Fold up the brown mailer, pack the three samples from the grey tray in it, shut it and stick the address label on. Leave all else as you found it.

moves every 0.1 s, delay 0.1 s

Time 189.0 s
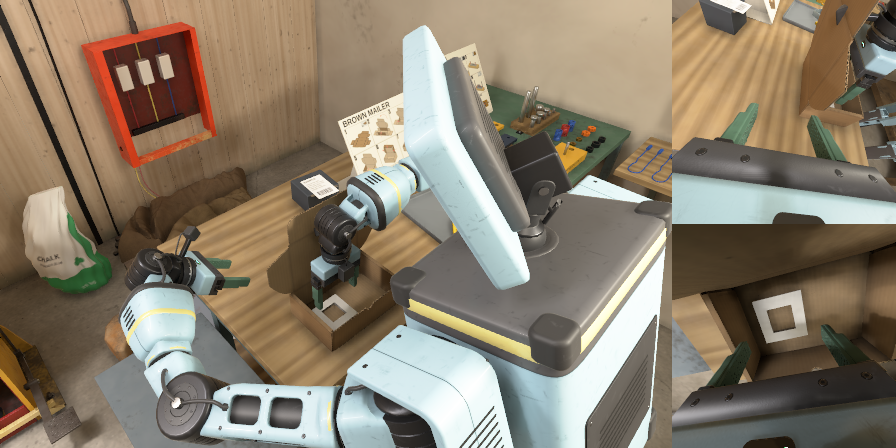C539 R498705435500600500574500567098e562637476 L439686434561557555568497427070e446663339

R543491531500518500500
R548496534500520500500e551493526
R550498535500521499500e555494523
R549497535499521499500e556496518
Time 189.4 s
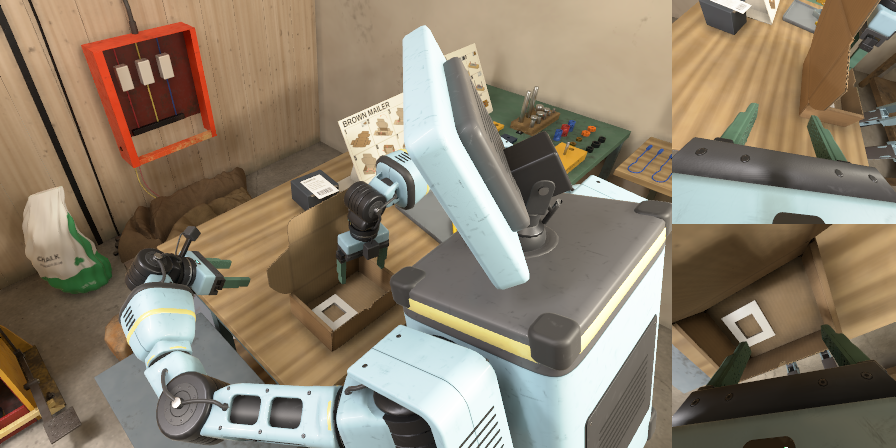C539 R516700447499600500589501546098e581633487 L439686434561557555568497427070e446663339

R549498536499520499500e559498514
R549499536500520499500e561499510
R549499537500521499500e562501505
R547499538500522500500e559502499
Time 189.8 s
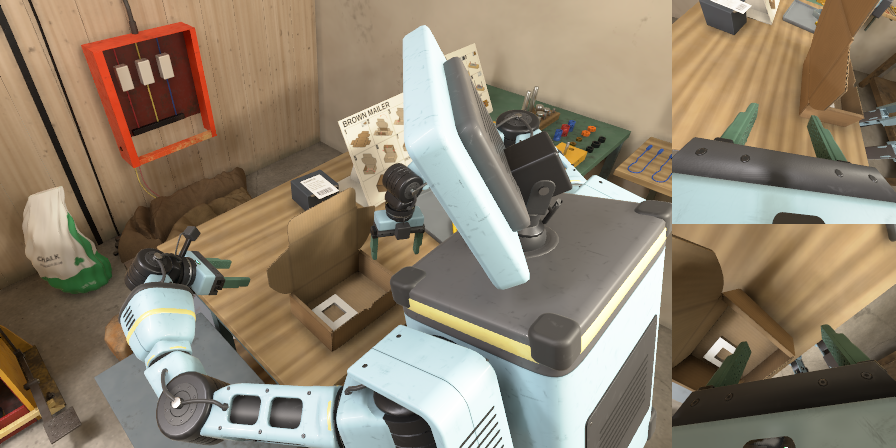C539 R537699463500600499599500516098e607631494 L439686434561557555568497427070e446663339

R545500539500525500500e557502495
R544502540500528499500e553504492
R543503541500530499500e549505489
R542502542500531500500e544504486
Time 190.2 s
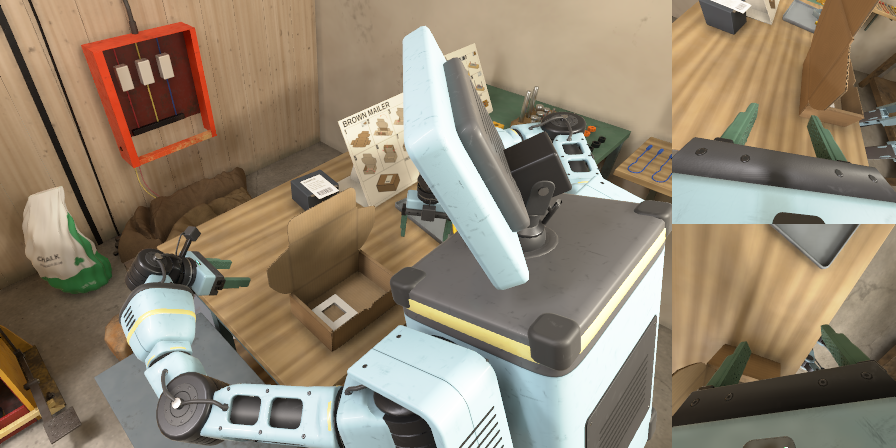C539 R557699480500600499598500478098e633633492 L440687434561557555568497427070e446663339

R541503542500530500500
R541503542500530499500
R541504542500530499500
R541504542501530500500
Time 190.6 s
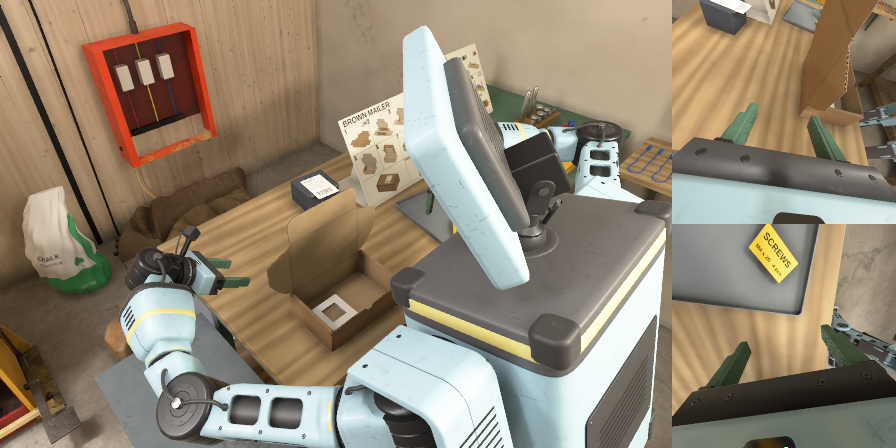C539 R575700499499600499577500436098e651635486 L440686434561557555568497427070e446663339

R541504542501530500500
R541506542500530500500
R541510542500528500500
R540514542500527499500
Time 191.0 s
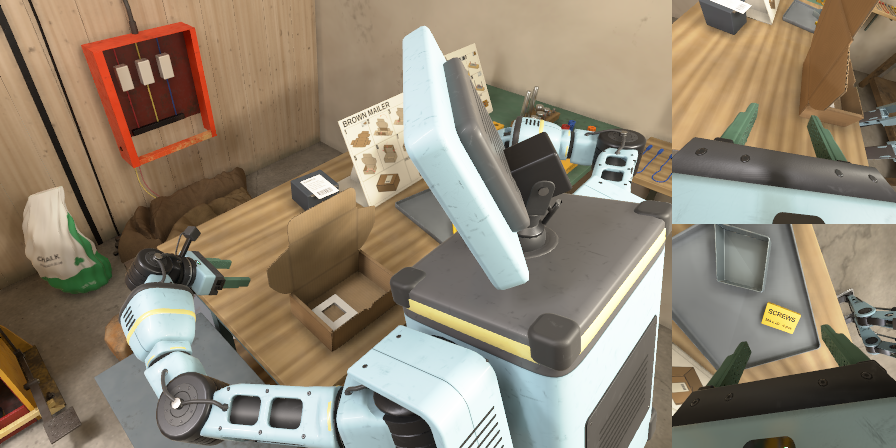C539 R593702517499600499540500408098e661637481 L440686434561557555568497427070e446663339

R540517541500526499500
R533516534501521500500
R517509518501511500500
R504502505
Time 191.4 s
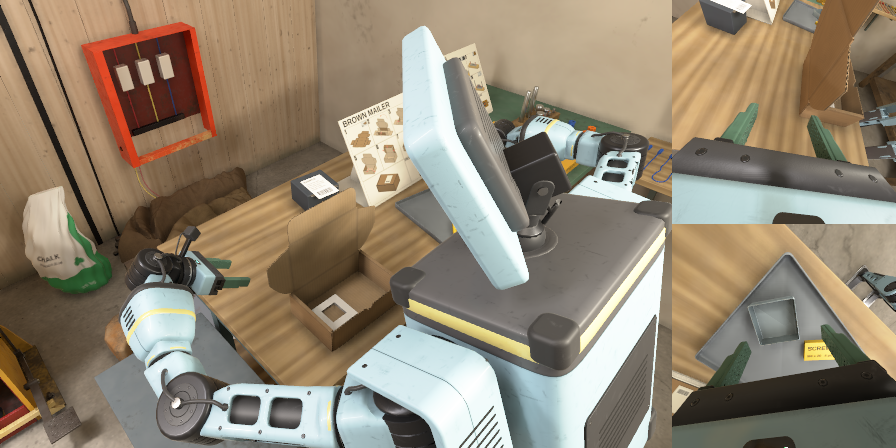C539 R610709535499600499503499400098e662638480 L439686434561557555568497427070e446663339

hold
hold
hold
R499501500500492500496
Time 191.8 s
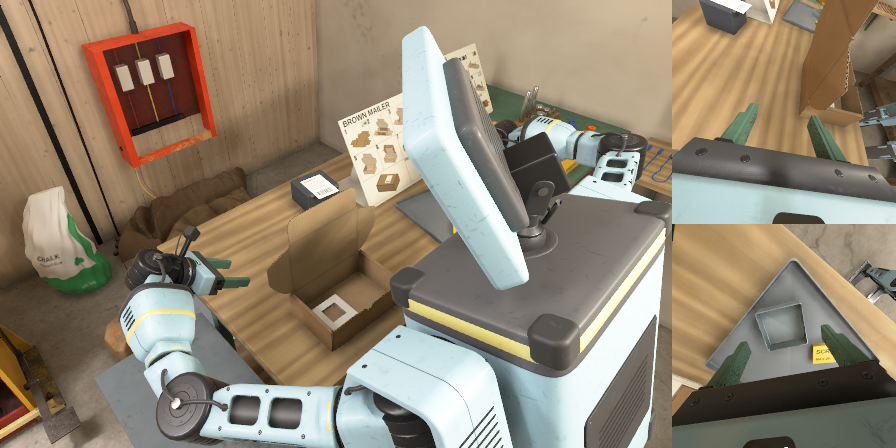C539 R611709536500600500500500400098e662639480 L439686434561557555568497427070e446663339

R499502500500485500500
R499502501500482500500
R499502501500482500500e498496502
R499503500500483500500
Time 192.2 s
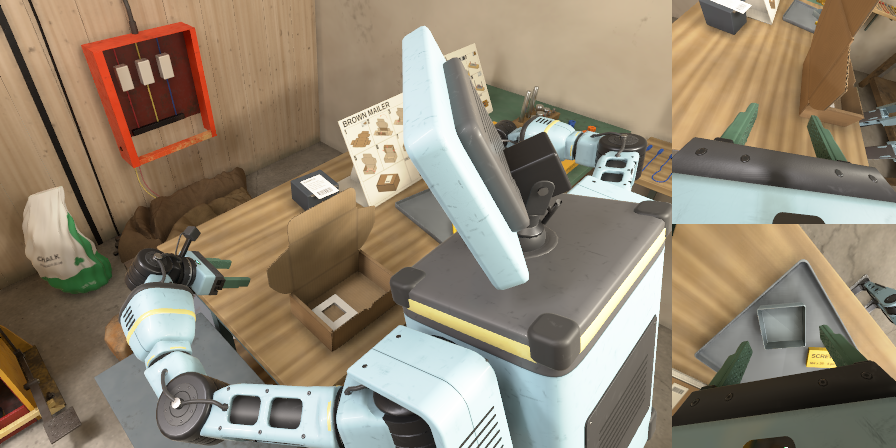C539 R611710536500600500519500402094e661639480 L439686434561557555568497427070e446663339

R499502500501483500500
R500503500500482500500
R499502501500482500500
R499502501500483500500
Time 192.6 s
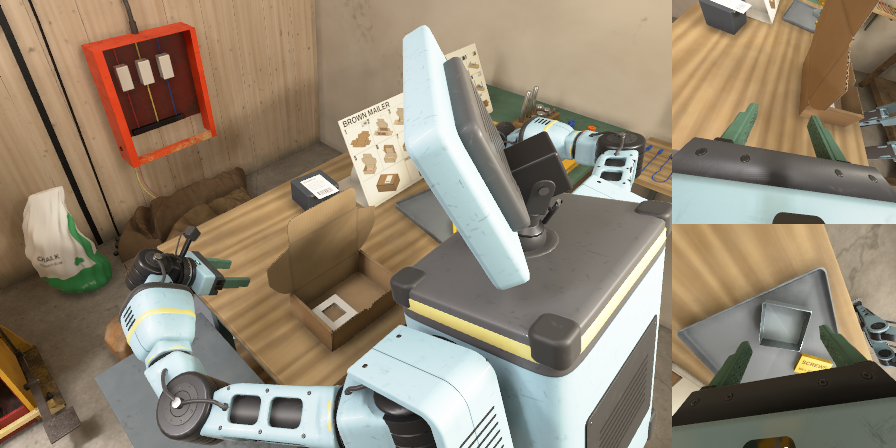C539 R611711536500600500544500410094e661638480 L439686434561557555568497427070e446663339

R499502500500483500500
R499502500500482500500
R499502500500482500500
R500502500500483500500
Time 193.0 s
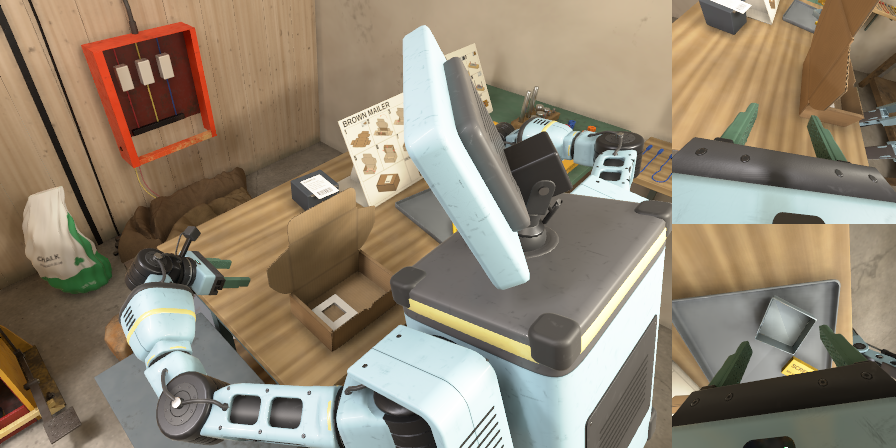C539 R610712536500600500567500426094e660638481 L439686434561557555568497427070e446663339

R500502501500483500500
R500502501500483500500
R499502500500483500500
R499502500500482500500
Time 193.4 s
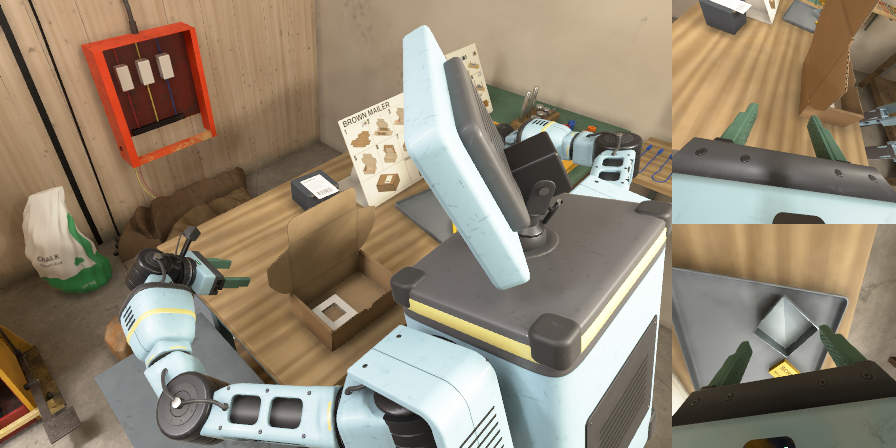C539 R610713537500600499584500446094e660638481 L439686434561557555568497427070e446663339

R499502500501482500500
R500502501501483500500
R500502501500483500500
R499502500500483500500
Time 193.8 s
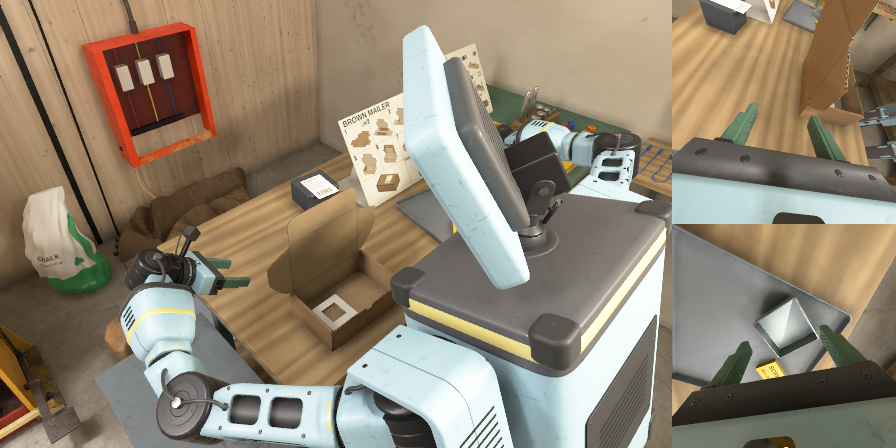C539 R610714537500600500596500471094e660639481 L439686434561557555568497427070e446663339

R499503500500483500500
R500506500500485499500
R499509501500488499500
R499515501500493500500
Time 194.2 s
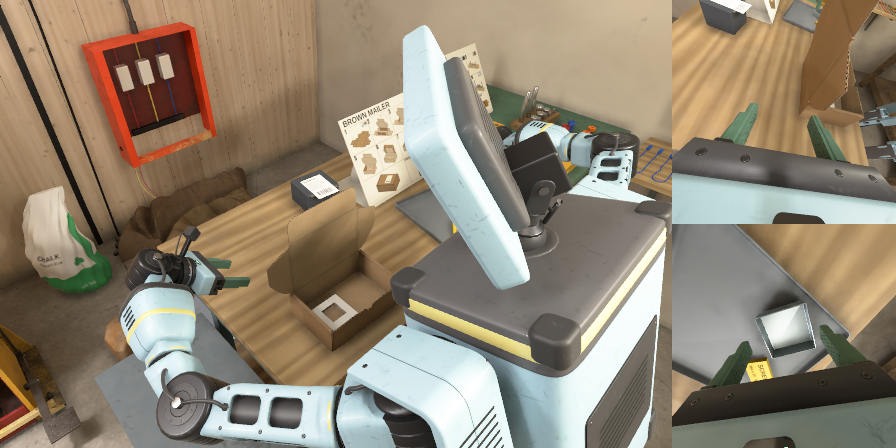C539 R610715537500600500600500496094e659639482 L439686434561557555568497427070e446663339

R500519500
R501513500
R500504500
hold
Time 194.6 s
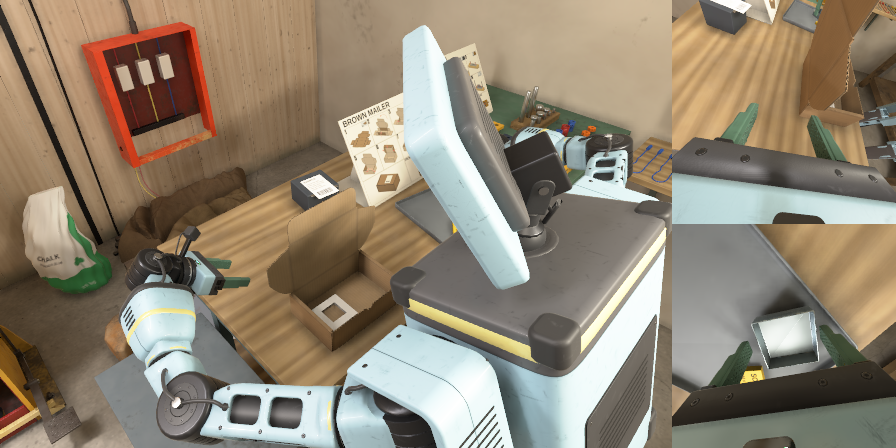C539 R609722537500600499600500502094e657641483 L439686434561557555568497427070e446663339

hold
R500500500500500500464
hold
hold
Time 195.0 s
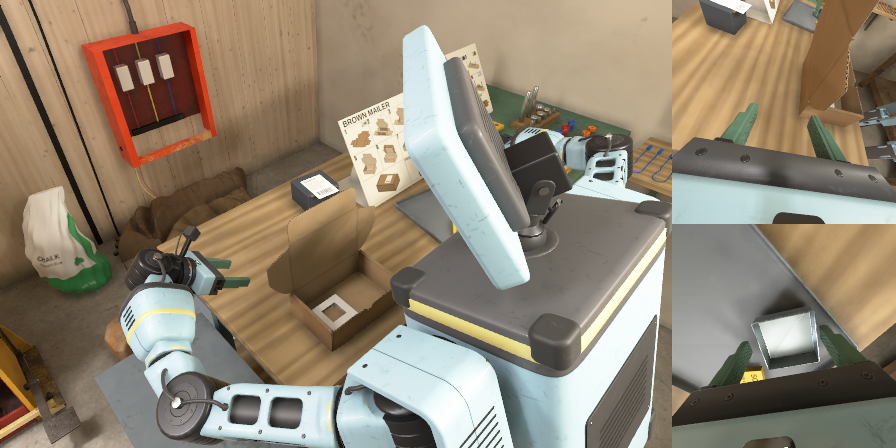C539 R609722537500600499600500502092e657641483 L439686434561557555568497427070e446663339

hold
hold
hold
R500497500
R500481499
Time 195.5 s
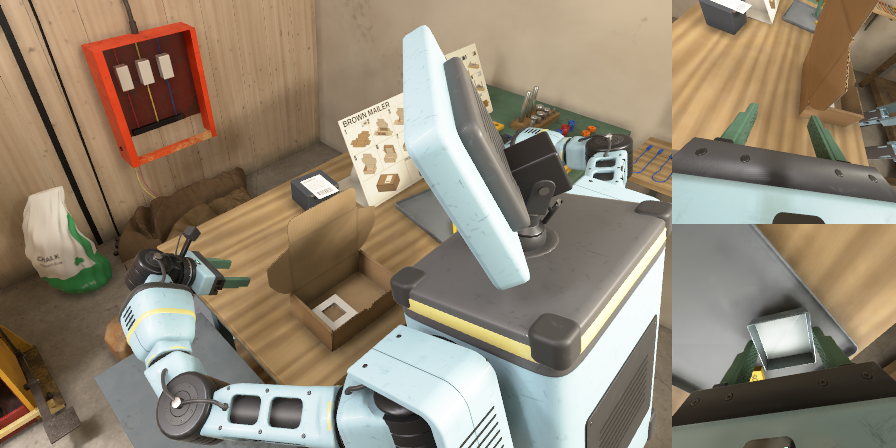C539 R609722537500600499600500502074e657641483 L439686434561557555568497427070e446663339

R497465497
R488463487500498500500
R478470476500495500500
R468477466500493500500e501494500
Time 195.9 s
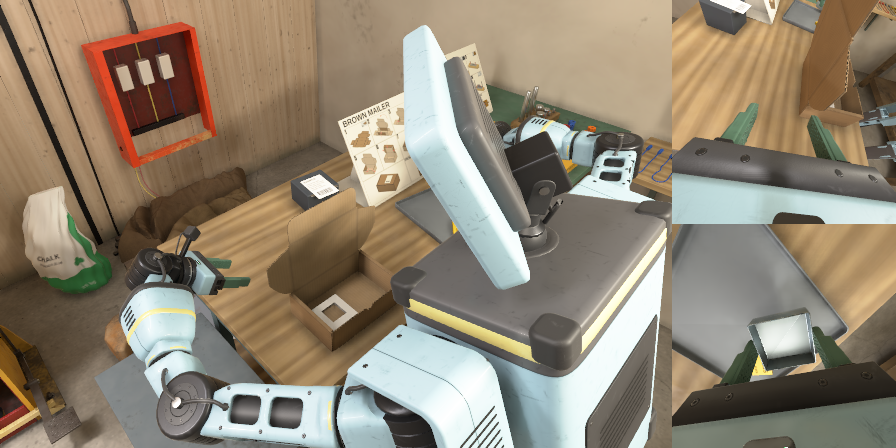C539 R606708533500600500600500504074e660639481 L440686434561557555568497427070e446663339

R461483458499492500500e496493503
R458487455499491500500
R458492455499490500500
R457495455500490500500
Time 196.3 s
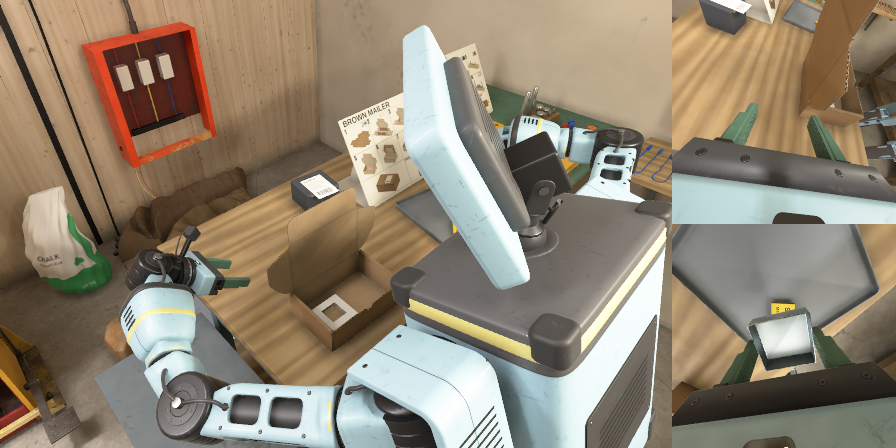C539 R589701515500600500599500517074e659636482 L439686434561557555568497427070e446663339

R457497454500490500500
R457497454499490500500
R457497454499490500500e466493515
R456496455499489500500e459491515
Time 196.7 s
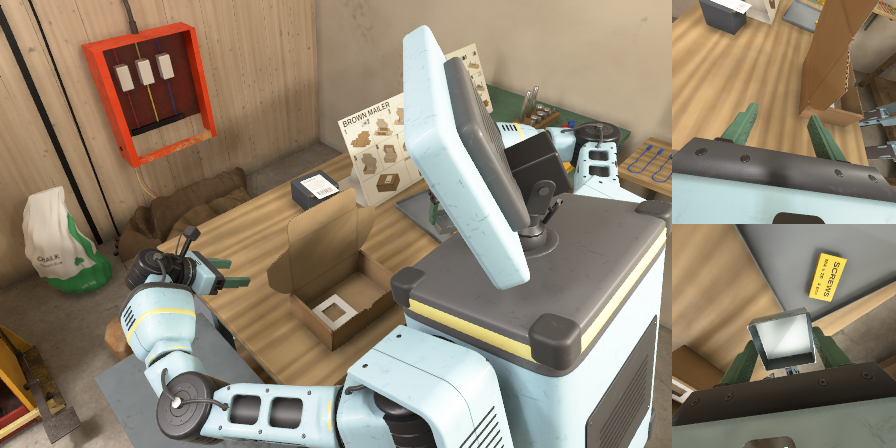C539 R571700495501600500595499532074e649635487 L439686434561557555568497427070e446663339

R456496456499489500500e454493514
R456499457499490500500e449496512
R454498459500490501500e445496509
R451498461500490501500e441496505
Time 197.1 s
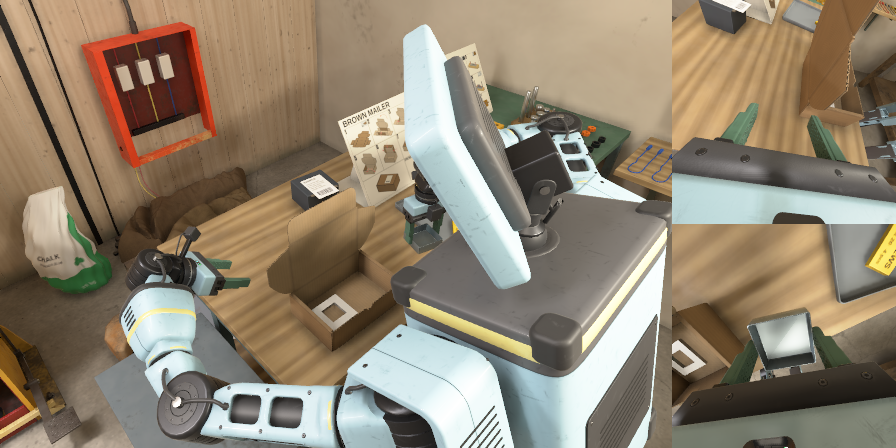C539 R551699476501600500589499546074e628632493 L440686434561557555568497427070e446663339

R450499463500490500500e438498500
R448499465500490500500e438499495
R447501467499490501500e437501489
R446502468499490501500e440502485
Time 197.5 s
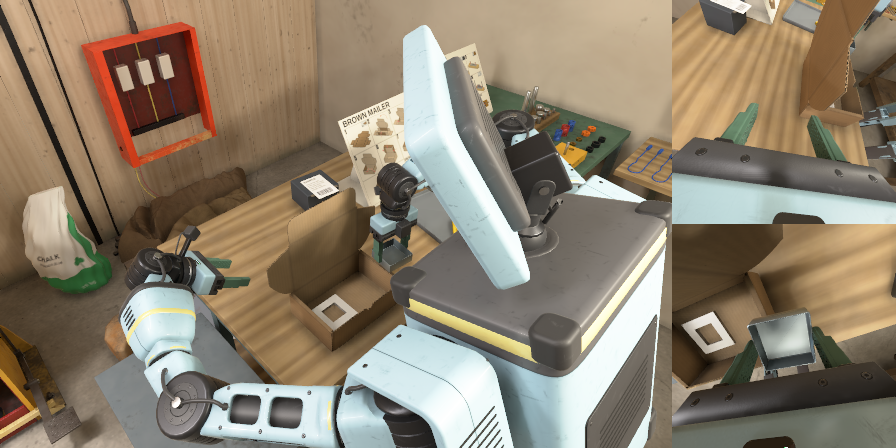C539 R529698459501600500580499559074e601631493 L439686434561557555568497427070e446663339

R450500470500491501500e446502482
R470500481500494501500e468501487
hold
R501500502
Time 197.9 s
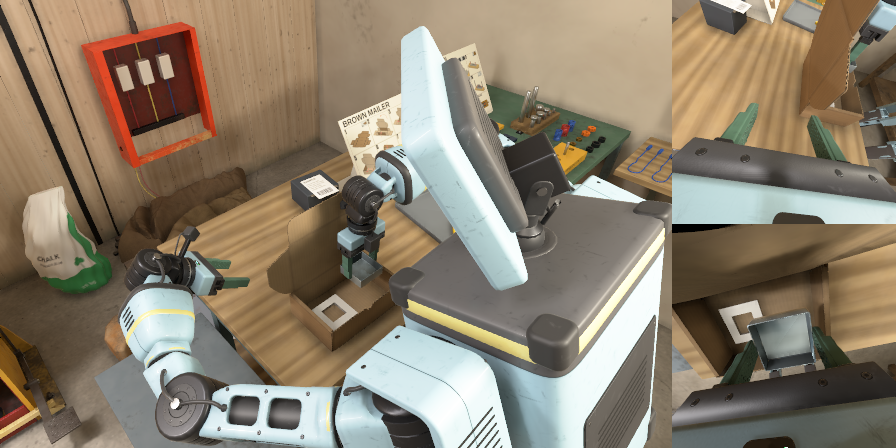C539 R512699449500600500573500568074e579632486 L439686434561557555568497427070e446663339

R502501502500500500500
R500502501
R499515500
R500530500
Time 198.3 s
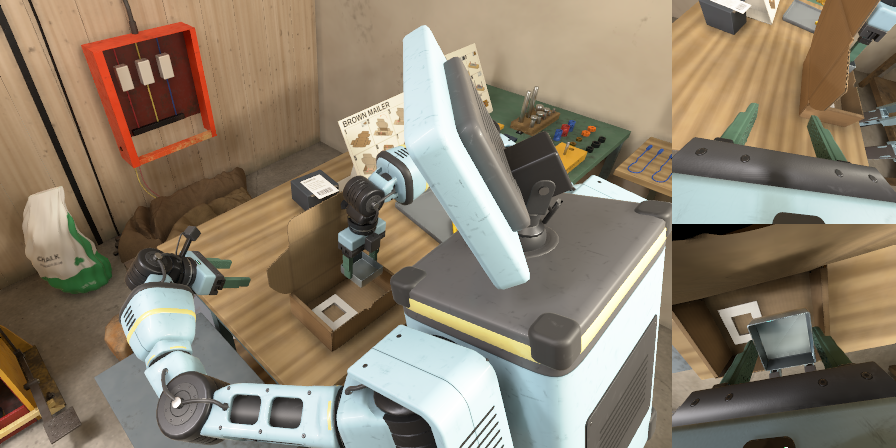C539 R512700449500600500573500568074e579632487 L439686434561557555568497427070e446663339

R500537500
R500536501
R500528500
R500520500
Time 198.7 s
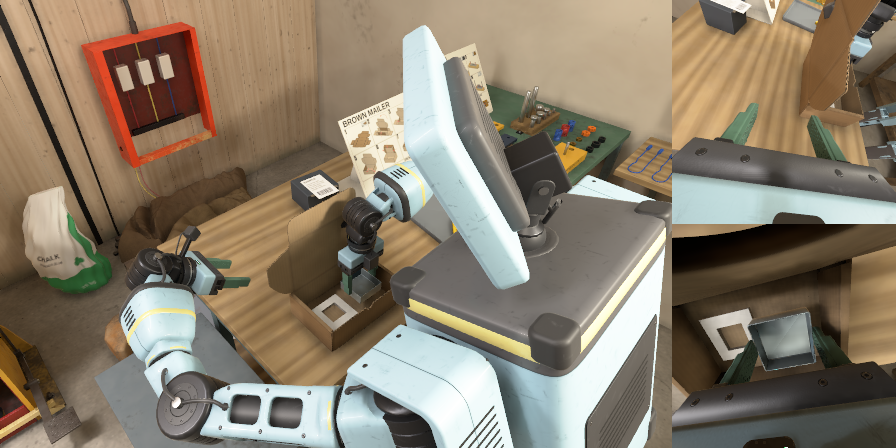C539 R512715450501600499573500568074e578640486 L439686434561557555568497427070e446663339

R500516500
R501515500
R500509500
R500503500
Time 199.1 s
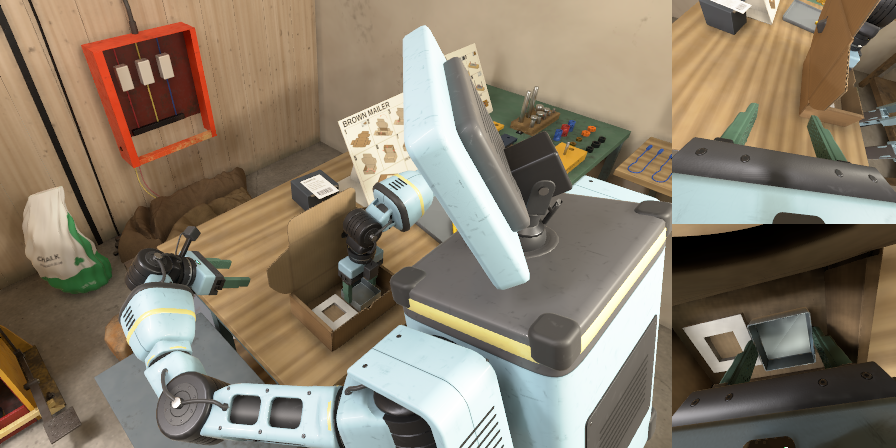C539 R512722449500600500573500568074e577645485 L439686434561557555568497427070e446663339

hold
hold
R500500500
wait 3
R500500500500500500514
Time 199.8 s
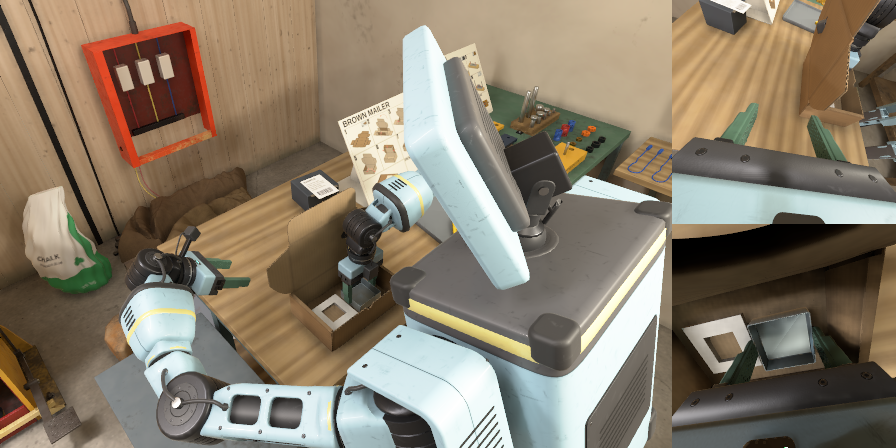C539 R512722449500600500573500568074e577645485 L439686434561557555568497427070e446663339

hold
hold
hold
R500493500
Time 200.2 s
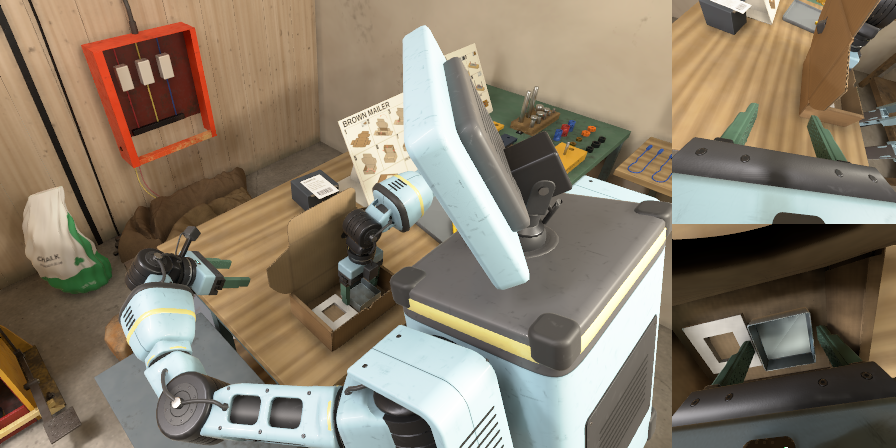C539 R512722449500600500573500568088e577645485 L439686434561557555568497427070e446663339

R500474500
R501459500
R502454501
R509460505500502500500
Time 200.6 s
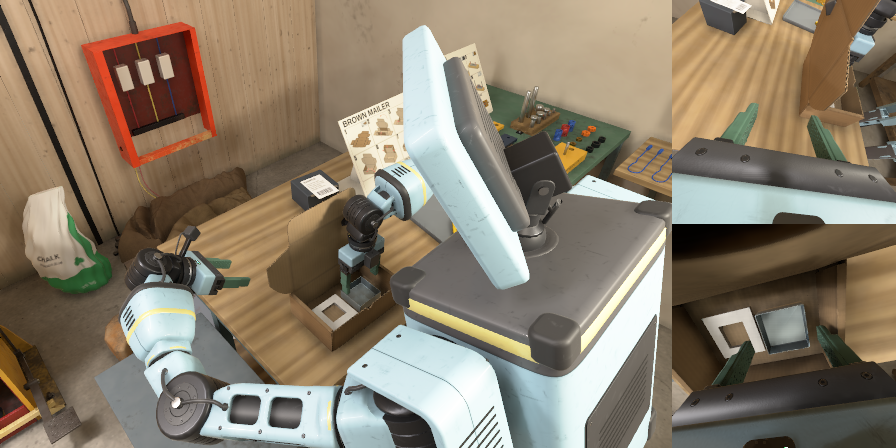C539 R513710450500600500573500568088e578640486 L439686434561557555568497427070e446663339

R522472514500506500500
R536484522500511499500
R547493528500513499500e552493515
R551498531500514500500e561495513
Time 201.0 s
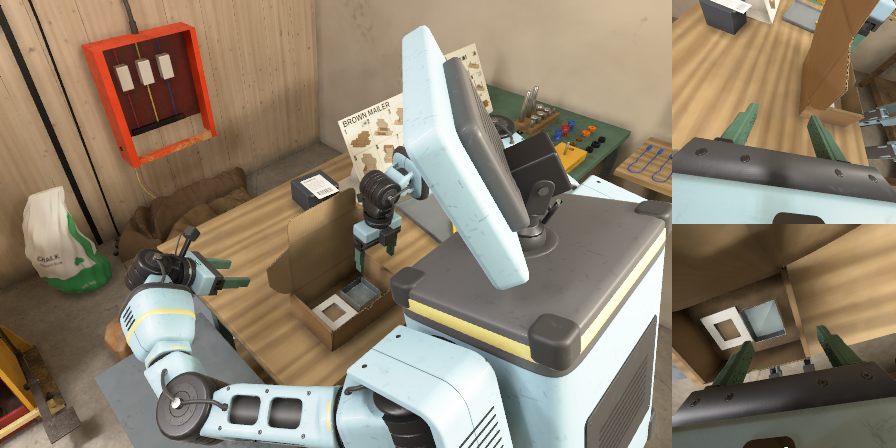C539 R524699457500600500581500559088e589633491 L439686434561557555568497427070e446663339

R552500533500515500500e563499508
R551500535500515499500e562501503
R549502537500515499500e560503498
R547503539500515500500e558504493
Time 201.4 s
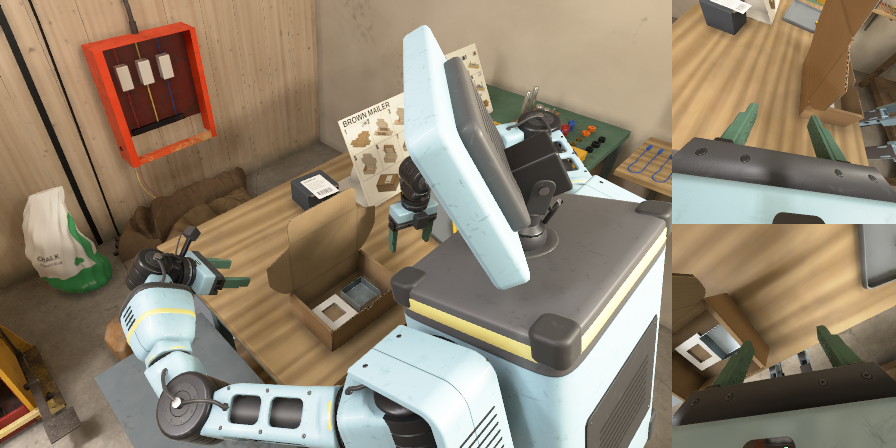C539 R547698472500600500592500539088e616632494 L439686434561557555568497427070e446663339

R545503541500515500500e554504490
R544505543500514499500e547505488
R543505544500514499500e542506486
R541504544500515500500e537504485
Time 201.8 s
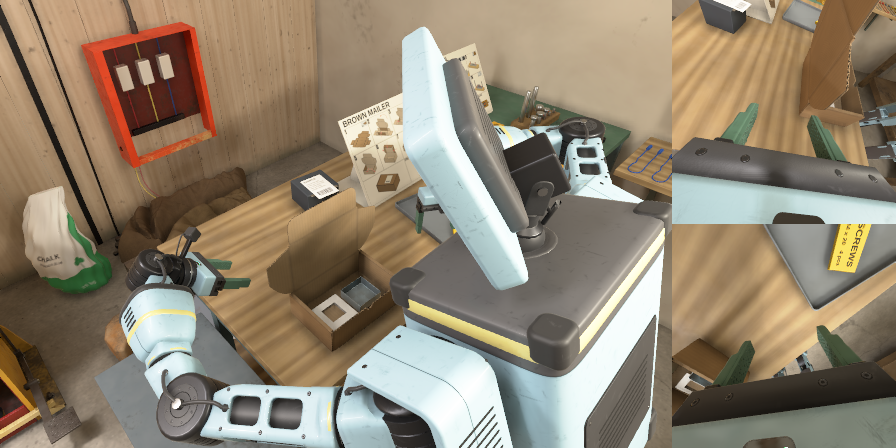C539 R566700490500600499598500518088e641634490 L440687434561557555568497427070e446663339

R541509543500515500500e529505486
R540514543500514500500
R539521542501514500500
R533522535501512499500
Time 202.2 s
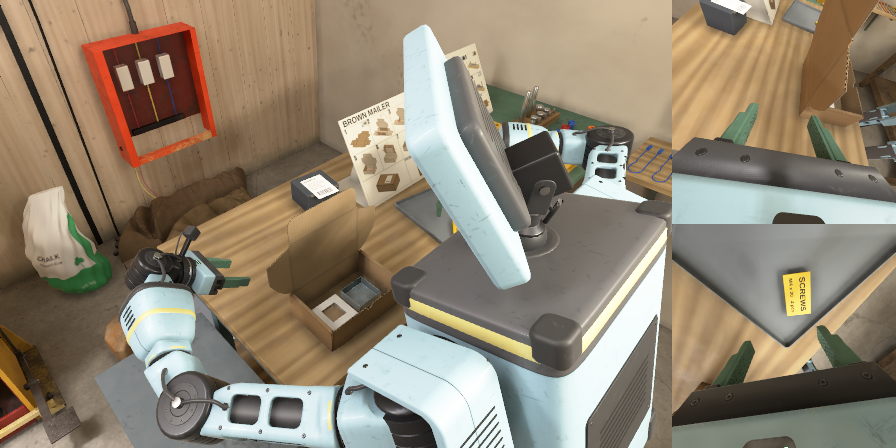C539 R584705509499600499600501496088e655636484 L439686434561557555568497427070e446662339

R518511518
hold
R499499500
R499500500500500500500
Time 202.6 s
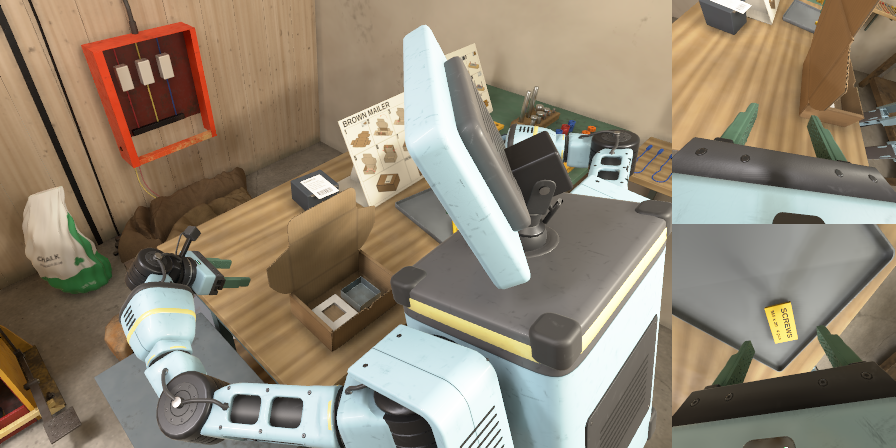C539 R591709516500600500599500488088e658638482 L439686434561557555568497427070e446663339

hold
R499505500500500500478
R497515500
R496522499
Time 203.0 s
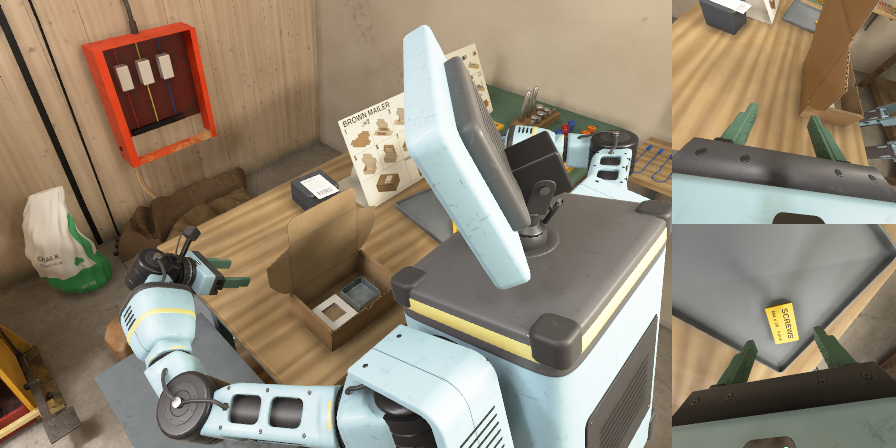C539 R591711516500600500599500488072e658638482 L440686434561557555568497427070e446663339

R498522500
R499520500
R500519500
R500516500
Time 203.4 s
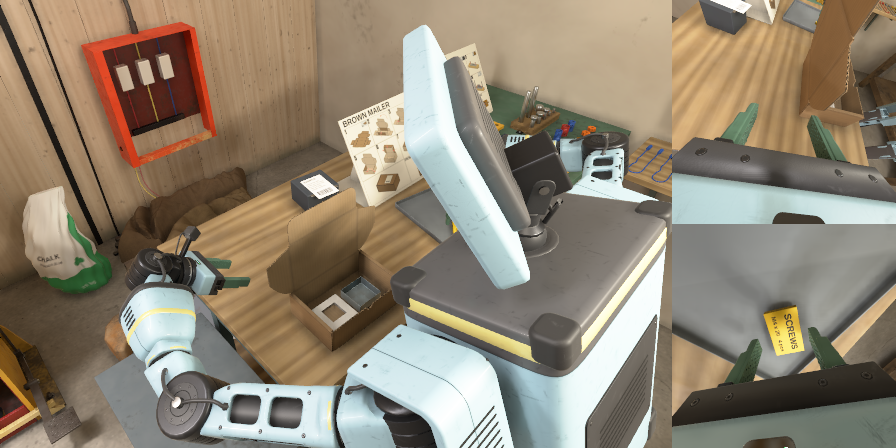C539 R590721516500600499599500488066e655640484 L439686434561557555568497427070e446663339

R500508500
hold
R500500500
hold
R500500500500500500464
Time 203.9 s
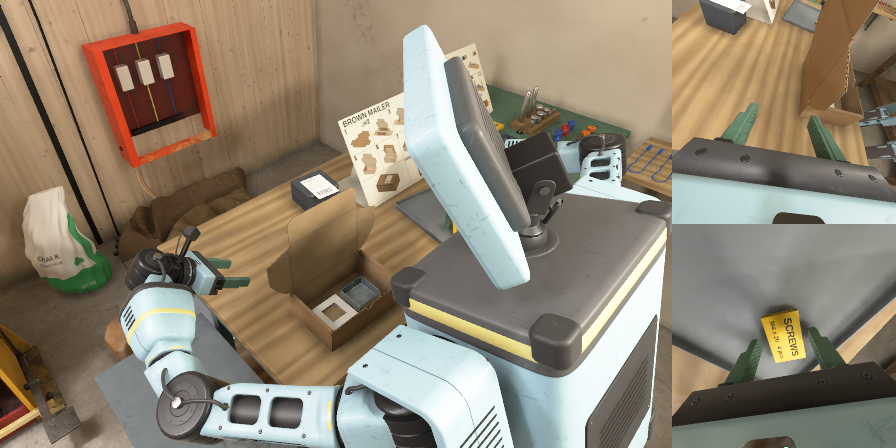C539 R590724516500600500599500488066e654641484 L439686434561557555568497427070e446663339

hold
hold
hold
hold
